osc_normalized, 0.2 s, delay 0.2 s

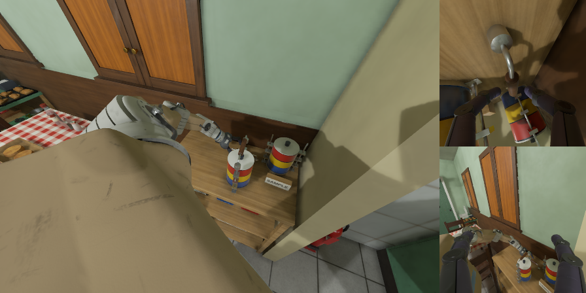R 278 20 1482, 5 99 -10, 99 -6 -12, 126, tips 0 -74 146, 0 74 147. L 447 509 840, 63 -41 -65, 74 58 35, 39, tips 0 28 146, 0 -27 147. Base. Head 60 47. Camera 56 71 1487, 34 59 -73, 87 -50 0

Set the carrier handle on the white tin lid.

[0.000, 0.000, 0.000, 0.000, 0.000, 0.000, -1.00, 0.000, 0.000, 0.000, 0.000, 0.000, 0.000, 0.004, -0.002, -0.005, 0.000, 0.000, 0.000, 0.38, 0.000, 0.000, 0.000, 0.000, 0.000, 0.000, 0.000, 0.000, 0.000, 0.000, 0.000]
